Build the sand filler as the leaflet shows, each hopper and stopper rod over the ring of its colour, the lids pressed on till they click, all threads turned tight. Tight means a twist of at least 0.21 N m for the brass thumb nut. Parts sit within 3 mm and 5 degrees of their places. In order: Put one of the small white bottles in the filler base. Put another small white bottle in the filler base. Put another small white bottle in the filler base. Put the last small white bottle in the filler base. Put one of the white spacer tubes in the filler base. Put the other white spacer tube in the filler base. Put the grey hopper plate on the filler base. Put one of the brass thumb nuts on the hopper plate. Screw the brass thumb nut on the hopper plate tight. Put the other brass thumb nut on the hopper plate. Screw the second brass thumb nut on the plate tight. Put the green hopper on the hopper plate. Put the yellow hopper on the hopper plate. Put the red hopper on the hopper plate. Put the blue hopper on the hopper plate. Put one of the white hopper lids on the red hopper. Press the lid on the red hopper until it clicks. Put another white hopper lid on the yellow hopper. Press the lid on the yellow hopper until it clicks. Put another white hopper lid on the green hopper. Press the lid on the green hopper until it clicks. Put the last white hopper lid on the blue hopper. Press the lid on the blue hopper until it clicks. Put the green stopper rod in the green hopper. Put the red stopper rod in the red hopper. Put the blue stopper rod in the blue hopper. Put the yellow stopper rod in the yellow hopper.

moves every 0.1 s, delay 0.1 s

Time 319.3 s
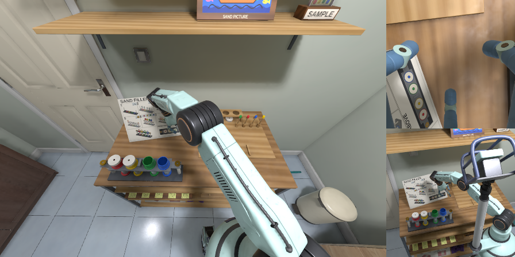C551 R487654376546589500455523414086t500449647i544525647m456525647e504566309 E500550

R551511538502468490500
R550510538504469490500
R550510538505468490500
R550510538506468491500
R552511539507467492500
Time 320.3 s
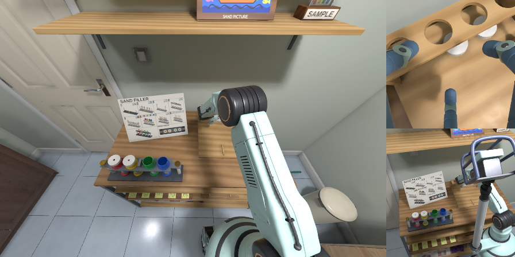C551 R540664416535567566562536430086t500449647i544526647m456525647e531558316 E500550

R527507520505482499500
R519505515504486499500
R509503507502492500500
hold
hold
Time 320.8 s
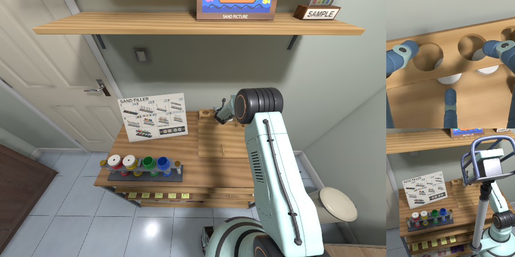C551 R551667424518562576578539450086t500449647i544526647m456525647e544561320 E500550

hold
hold
R500501501
R499506504
R498511509
R500513515501500500500
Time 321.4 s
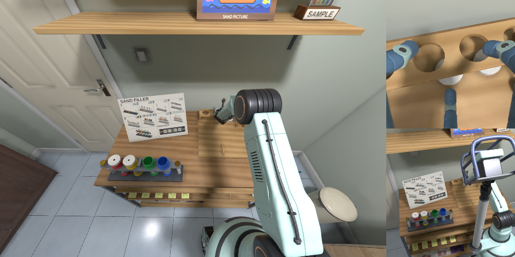C551 R550668426518562576578539450086t500449647i544526647m456525647e544563320 E500550

R504511520
R505510522
R505511521
R503511513
R502509506
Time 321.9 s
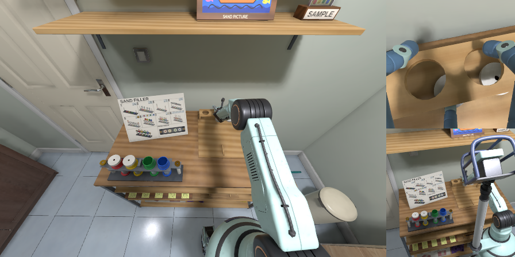C551 R552675436518561577577539451086t500449647i544526647m456525647e545574325 E500550

R501504502500500500500
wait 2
Rm498501500
Rm498502500
R499501500
R499503500m497502500
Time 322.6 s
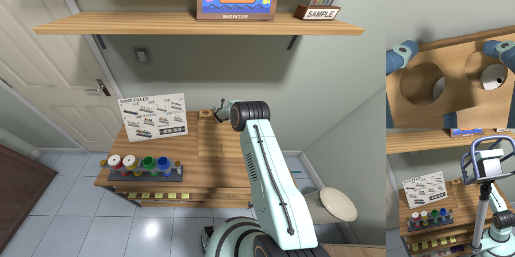C551 R552676437518561577577539451085t500449647i544526647m458524647e546577326 E500550

R500503501
Rm495503500
hold
Rm494503500
R500502500m493504500
hold
Rm492504500
R498502495m491505500
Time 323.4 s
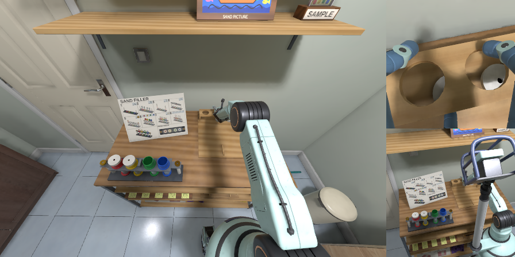C551 R552677437518562577577539451084t500449647i544526647m459524646e546578326 E500550

R495502485
R493502477m490506500
R493502473
R493502471m490506500
R492502471m489506500
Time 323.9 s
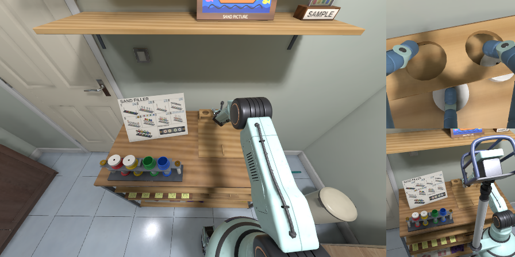C551 R550677429518561577577540451084t500449647i544526647m458524646e544572324 E500550

R492503473
R493503476m489507500
R495503482
R498503491m488507500
R499503497
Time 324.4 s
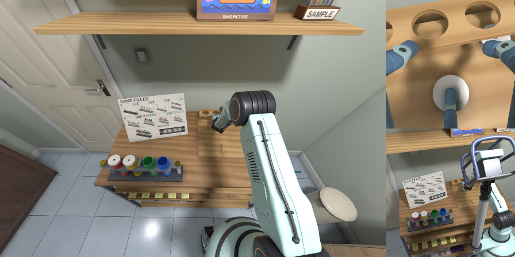C551 R546676416518561577577540451084t500449647i544526647m458524647e542564321 E500550

Rm487508499
hold
Rm487508499
Rm487508499
hold
R500501500m486508500
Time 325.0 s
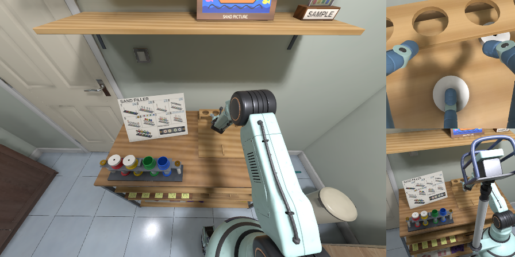C551 R546676415518562577577539450085t500449647i544526647m457525646e541564321 E500550

R500493499
R500485498500501500500
R500482494499503501500m492505499
R500483487496508501500t500505500i496498500m502499500
R500490474492515503500m509495500
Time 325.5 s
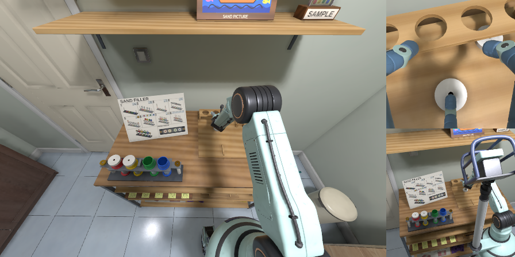C551 R546670413520563575575539447095t500449647i544526647m444532646e541559318 E500550

R499496461488522505500t500505500i496498500m511494500
R499500453485527507500t500505500i496497500m510494500
R500501448484530509500m510494500
R500501447485530511500t500505499i493496499m506496500
R500501451487530512500t500517496i479488494m520489496
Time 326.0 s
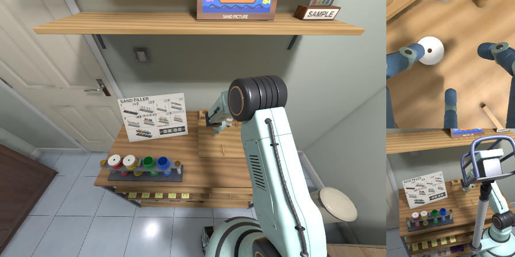C551 R547668390538581545539530413075t500457647i539522647m458524646e536549311 E500550

R499503469489528513500t500503500i496498500m504498500
R499506491490527514500t500495501i505503501
R499512518491527514500t500490502m494503502
R498515538493528516500
R497517546495529518500
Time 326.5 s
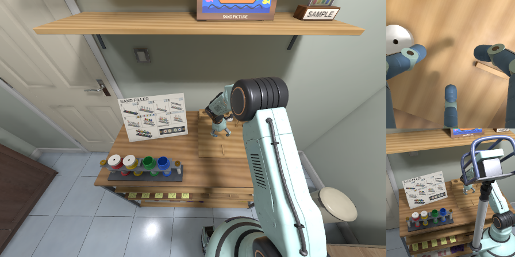C551 R546672384531595511483517403068t500458647i536521646m464521647e538550313 E500550

R499516545497528517500
R499514541500527516500
R499512536501524514500
R500509527502518511500
R500507518502511507500
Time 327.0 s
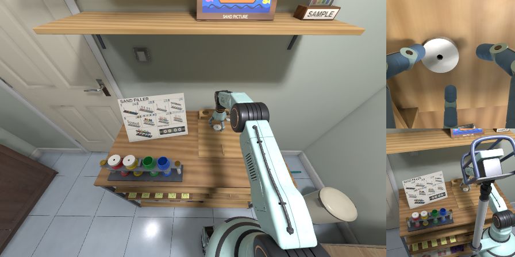C551 R545680405504600498437501422070t500457647i537522647m463521647e546579326 E500550

R500502509502505503500
hold
hold
R500500500500500500500
hold
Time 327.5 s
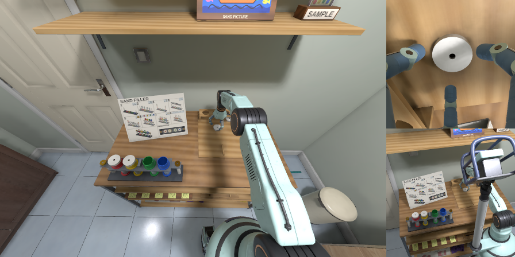C551 R545681409500600500432500427070t500457647i537522647m463521647e548586327 E500550

hold
R501508498
R501515497
R501516498
R500513500
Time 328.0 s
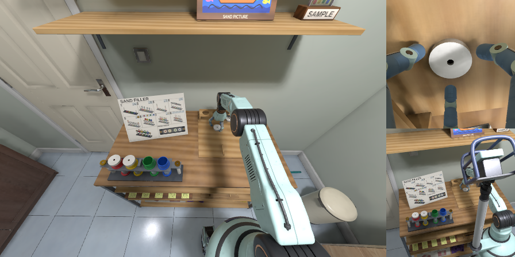C551 R545685408500600500432500427070t500457647i537522647m463521647e548587328 E500550

R500508500
hold
hold
Rt500512500i490494500m510494500
hold
Rt500511500i490494500m510494500
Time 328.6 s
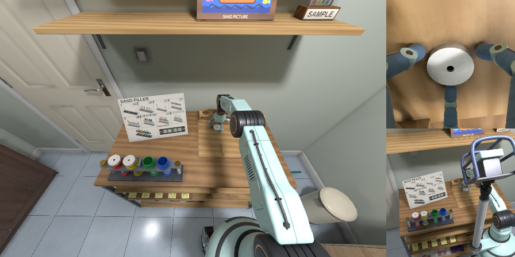C551 R545688408500600500432500427060t500463647i533519647m467519647e548590328 E500550

Rt500503499i496498499m504497499
Rt500504498i493496497m508496497
hold
hold
Rm506497498
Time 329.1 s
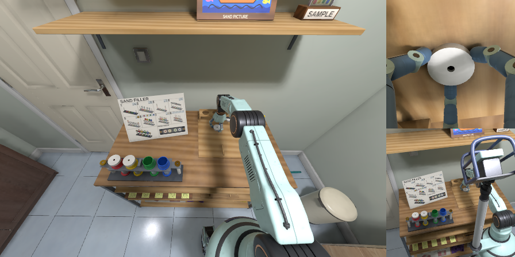C551 R545688408500600500432500427054t500466646i531517646m470517646e548590328 E500550

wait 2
R499489500
R497478498
R490475491
R480478482
R468480473
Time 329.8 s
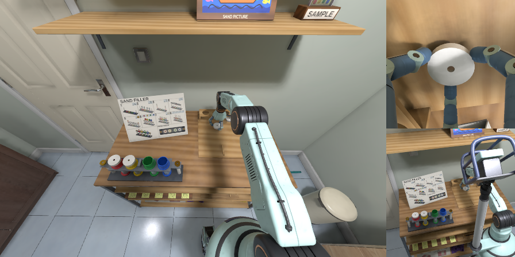C551 R543681406500600500432500427054t500466646i531517646m470517646e547582327 E500550

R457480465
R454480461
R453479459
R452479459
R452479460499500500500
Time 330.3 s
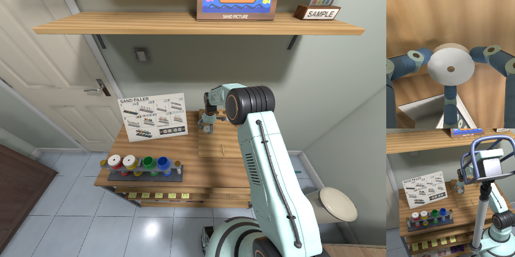C551 R521670388500600501432501427054t500466646i531517646m470517646e536557317 E500550

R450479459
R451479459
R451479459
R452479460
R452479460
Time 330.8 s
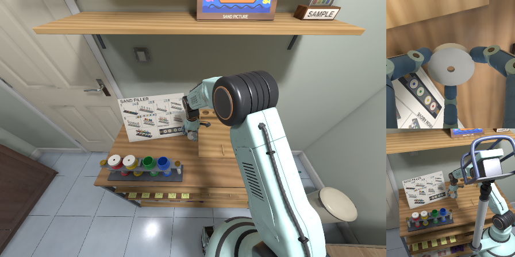C551 R494658366500600501432501427054t500466646i531517646m470517646e524541302 E500550

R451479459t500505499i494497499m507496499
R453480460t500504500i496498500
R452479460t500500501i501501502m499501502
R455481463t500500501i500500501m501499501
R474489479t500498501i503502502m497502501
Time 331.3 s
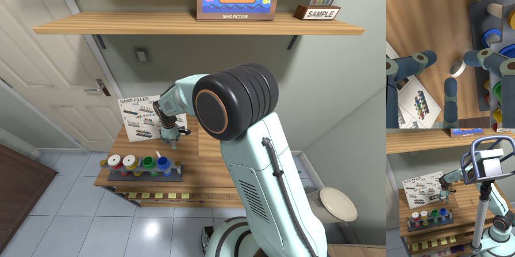C551 R468647344500600501432501427039t500472646i523513645m477513645e514533288 E500550

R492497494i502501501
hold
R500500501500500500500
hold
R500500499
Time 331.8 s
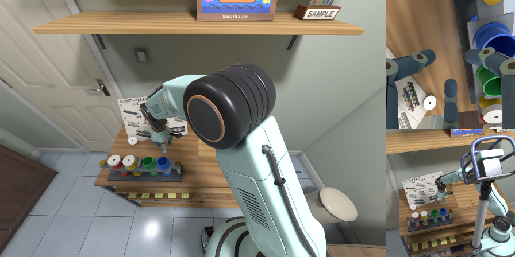C551 R462644338500600500432500427044t500470646i526515647m474515646e511532285 E500550

hold
hold
R497500501499505499500t500492500i507504500m494503500
R492500502498512497500t500481500i517510500m483509500
R487500503497519496500t500476500i521512500m479512500
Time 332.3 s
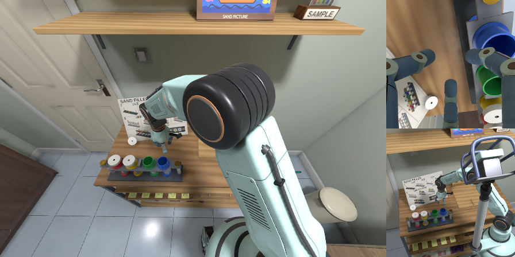C551 R461644338501600500430501429046t500469647i527516647m473516646e511532285 E500550

R484500504496525495500
R482501504494530494500
R481501505493533494500
R480501506492534495500
R480501506492533497500
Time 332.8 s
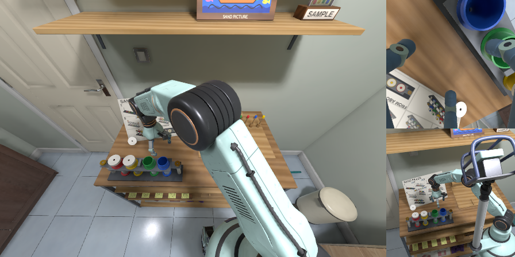C551 R453644340508599488405504470093t500445647i547527647m453527646e503543291 E500550

R481502506491533498500
R482502506491533499500
R483502507491533500500
R481502507491534501500
R478504508491534503500
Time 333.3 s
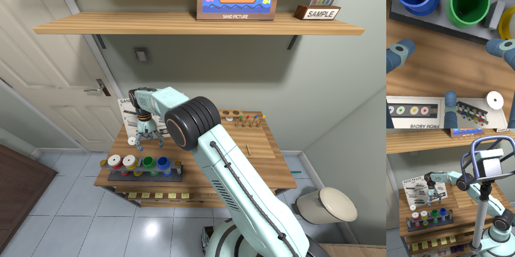C551 R442645343499595470405509531094t500445647i548527647m452527646e498558300 E500550

R475505510491534504500
R469506514492533505500
R463508517493533506500
R460510519493533507500
R460511521494534507500
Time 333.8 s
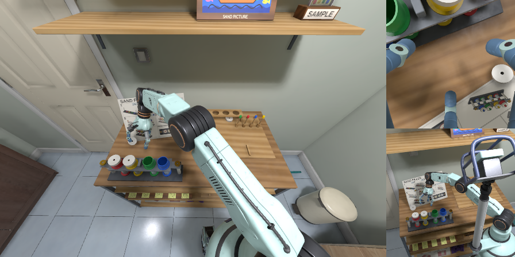C551 R424648350467588465446513583094t500445647i548527647m452528646e497573306 E500550

R461512521496534508500
R460512521497534509500
R461512521498533509500
R460513522499535510500
R460513521500534510500
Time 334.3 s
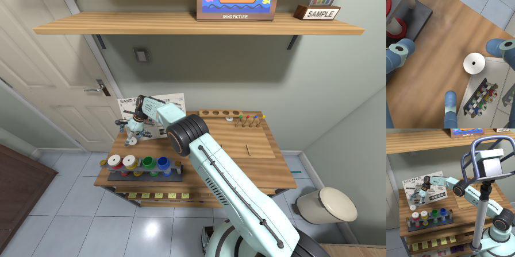C551 R404653361442580485497517599094t500445647i548527647m452528646e494578306 E500550

R462514519501533509500
R469518515502527507500
R477523511503520505500
R487523507503510503500
R495521503
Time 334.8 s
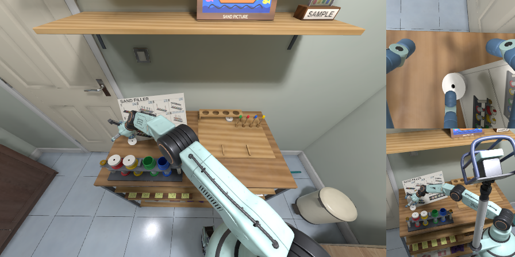C551 R386662371432571519545520587094t500445647i548527647m452528646e487586302 E500550

R499513501
hold
hold
hold
R499507501500501500500
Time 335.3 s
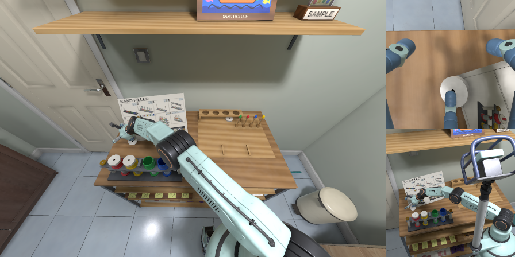C551 R385668371432569522547519586094t500445647i548527647m452528646e486591302 E500550

R500513502
R500515503
R500512503
R500509500
R500506497
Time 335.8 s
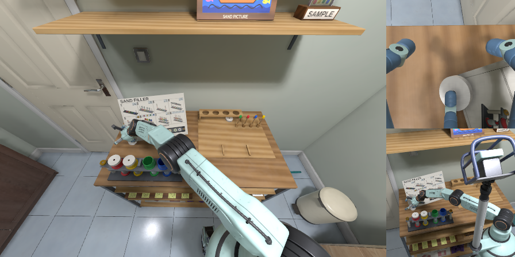C551 R385674372432570523548519586094t500445647i548527647m452528646e485597302 E500550

R501505495
R501505494
R501506494
R501507494
R501505491
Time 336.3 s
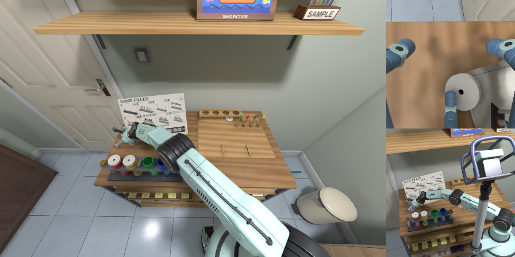C551 R385677370432569523548519586094t500445647i548527647m453527646e485595301 E500550

R501503489
R501501488
R502500488
R502499493
R501500497
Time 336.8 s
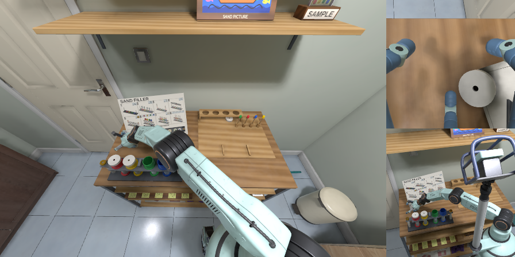C551 R386678364432569523548519586094t500445647i548527647m452528646e484589300 E500550

hold
hold
R499492503503498500500
R498483507506497500500
R498479510508497500500
R498480512508497500500
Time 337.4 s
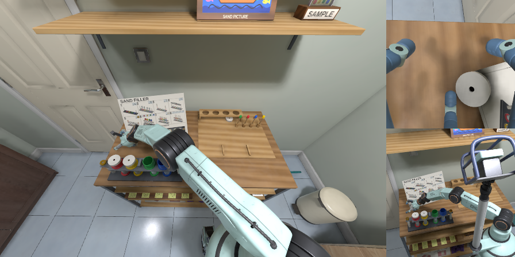C551 R386674365431569524546515588094t500445647i548527647m452528646e485587300 E500550

R497483516508496500500
R497487519508496500500
R498493519506497500500
R499498518504499500500
R498503514503499500500
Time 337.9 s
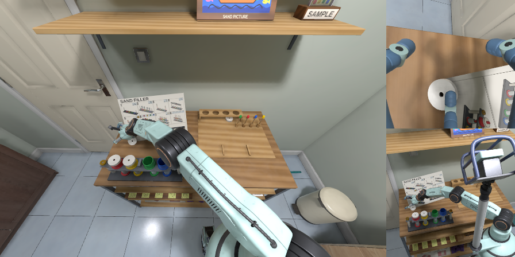C551 R384666374430565529540502592094t500445647i548527647m452528646e486588301 E500550

R498507508
R499508503
R500507500
R501507498
R501508497
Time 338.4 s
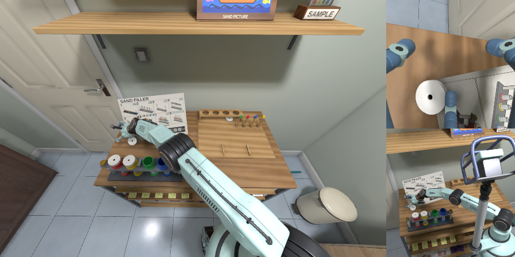C551 R384669378429564530539500592094t500445647i548527647m452528646e486596302 E500550

R500507497
R500506497
R500504498
hold
hold
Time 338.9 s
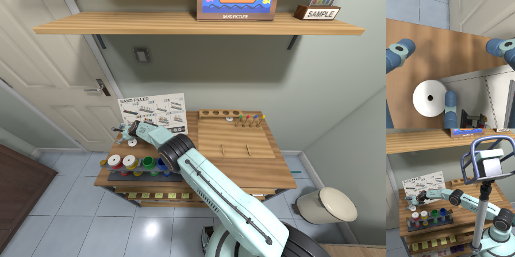C551 R384673376429564530539500592094t500445647i548527647m452528646e486597302 E500550

hold
R500503498
R501507496
R501508495
R501508495
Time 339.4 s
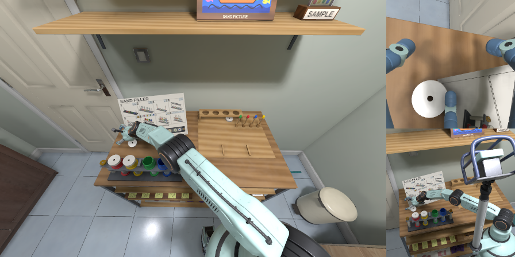C551 R385675375430564530539500592094t500445647i548527647m452528646e485596302 E500550

R500508495
R500508495
R501506494
R501505492
R501503490
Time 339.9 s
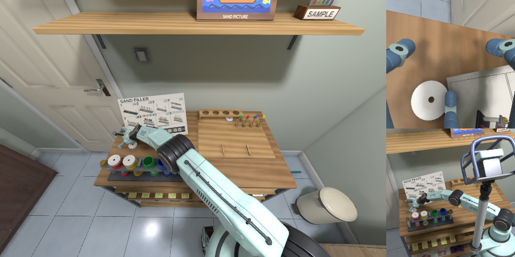C551 R385678372430564530539500592094t500445647i548527647m453528646e485596301 E500550

R503502487
R503501485m497500500
R502501486m496500500
R501500491m495500500
hold
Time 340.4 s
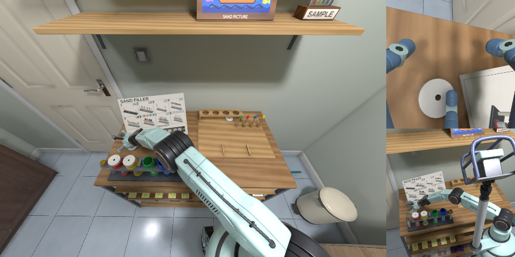C551 R386679365430564530539499592093t500445647i548527647m455528646e484588299 E500550

R500501500m494499501
hold
R501501499m494500501
R507502496499500498500m493500500
R515502494498500496500
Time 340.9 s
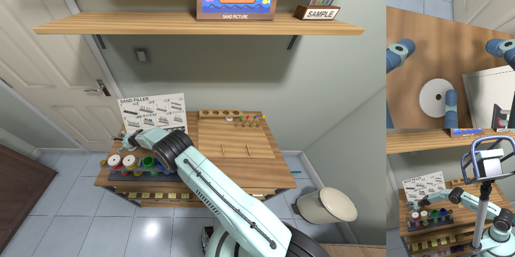C551 R386679365430565530539499592093t500445647i548527647m454527647e484588299 E500550

R520502492497499495500m491500499
R523503491497499494500m491501499
R523504490497499493500m491502499
R524504490496499492500m490502500
R523504491496499493500
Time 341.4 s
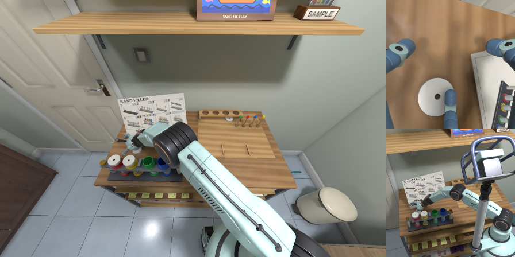C551 R396679360436572527537499593092t500445647i548527647m455526646e486578299 E500550

R523504491497499493500m489503500
R524504490497499493500
R524504490497500493500m488503499
R524505490496500493500m487503499
R523505490496499493500m487503499
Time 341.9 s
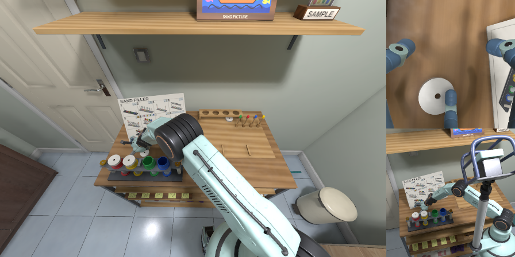C551 R408680355445581522536499593093t500445647i548527647m454527647e490569299 E500550

R521505491497499494500
R518505493497499495500m486503499
R511505496m486503499
R505504499499500498500
R501504500m485503499
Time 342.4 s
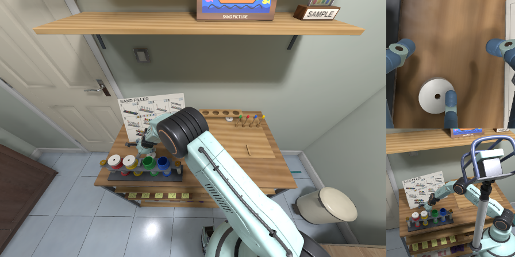C551 R418681351452586518534499594093t500445647i548527647m454528646e492564299 E500550

hold
hold
R500497501m486503500
R499491501t500506500i495497500m499498501
R495490506497502497500t500503500i496498500m506497500
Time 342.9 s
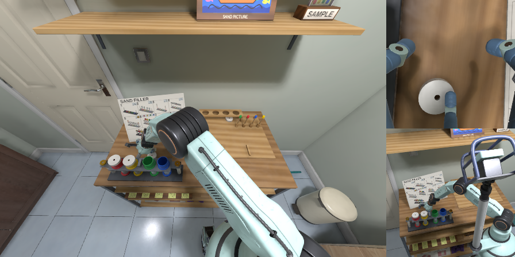C551 R418680351454587518534499594099t500445647i548527647m445529646e493563298 E500550

R491492513496503493500t500515499i481489498m527487498
R489497520495504487500t500527495i466480490m541479490
R489500522494505484500t500504500i496497500m505499500
R498502515494506485500t500497501i507504502m495504502
R508503504495505487500
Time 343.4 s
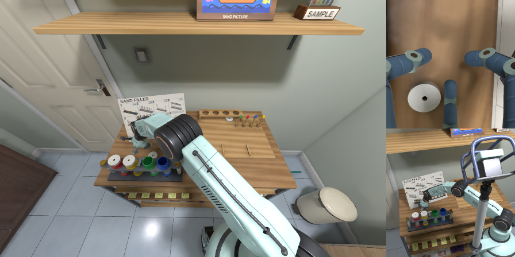C551 R414678358470594512539500592041t500467644i522513642m477513642e488573299 E500550

R518504492495504489500
R524507485495503489500
R527507482495503490500
R526507482495503491500
R521506486496503492500
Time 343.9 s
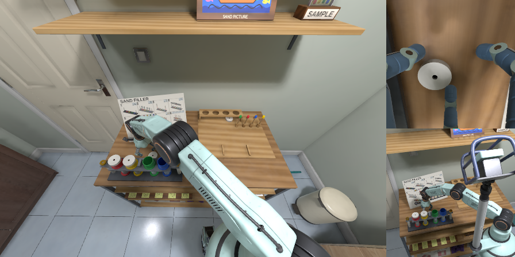C551 R425681354491600504546500589070t500457647i537521647m463522647e487577299 E500550

R514504490497502494500
R507502495
hold
hold
hold
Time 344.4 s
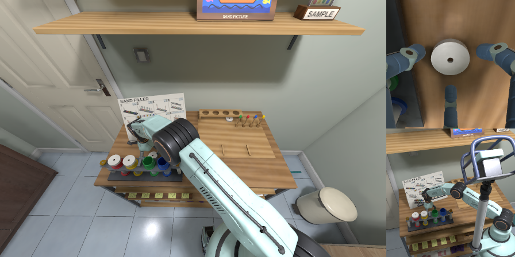C551 R432682349500600500549500587070t500457647i537521647m463522647e487575299 E500550

R503508500
R505515500
R504518500
R501515500
R500508500
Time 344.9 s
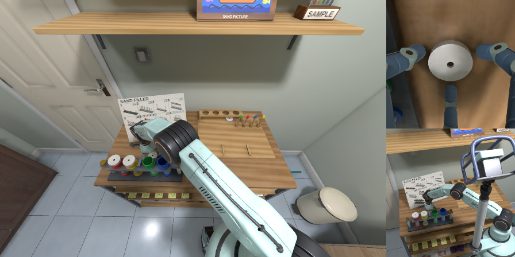C551 R433688349500600500549500587070t500457647i537521647m463522647e487577299 E500550

hold
R500500500
Rt500506500i495497500m505497500
Rt500512500i489494500m510494500
Rt500512500m510494500
Rt500503499i496498499m504497499
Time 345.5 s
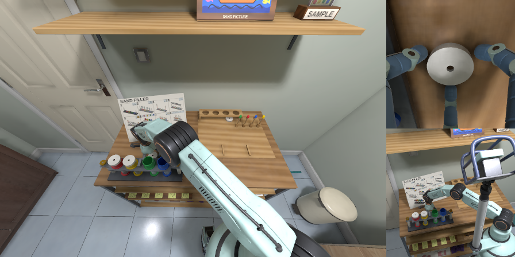C551 R433690349500600500549500587061t500462647i534519647m467519647e487579300 E500550

Rt500504498i494496497m507495497
hold
Rt500507499i493496498m509495498
Rm508496498
hold
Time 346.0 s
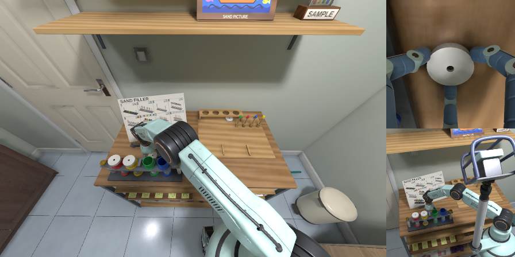C551 R433690349500600500549500587054t500465646i530517646m470517646e487579300 E500550

hold
R500489500
R500475500
R500459500
R501448499499500499500
